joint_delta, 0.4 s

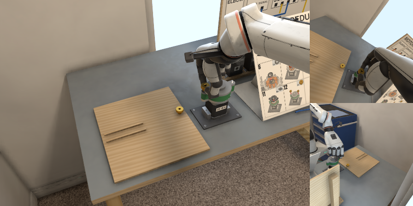R joints 12 -11 115 -21 46 4, 565 -112 122, 1 0 -100, 92 -38 0, 7, tips 24 45 154, 25 86 156, 9 61 92, -14 58 82, -31 59 75. Torso joints 300. Camera 107 315 635, 65 -35 -67, -53 -85 -7

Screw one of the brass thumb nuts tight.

R411527474220650898499t501501500i500499500m500501503r500501502l501498502
